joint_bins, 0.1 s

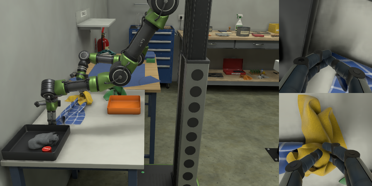R joints 5 13 81 40 -87 100, 560 -191 53, -1 0 -100, -26 -97 0, 0, tips 0 -10 146, 12 2 147, -12 2 146. L joints 5 25 60 41 -79 87, 640 193 31, 8 -1 -100, 17 -99 2, 0, tips 0 6 144, 12 3 145, -12 0 146. Torso joints 708. Base. Camera 179 1397 686, 0 -93 -37, -100 -1 1

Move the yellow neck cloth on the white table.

128 128 128 128 128 128 1 128 128 128 128 128 128 128 128 128 128 128 127 128 128 128 0 128 128 128 128 128 128 128 128 128 128 128 128 128
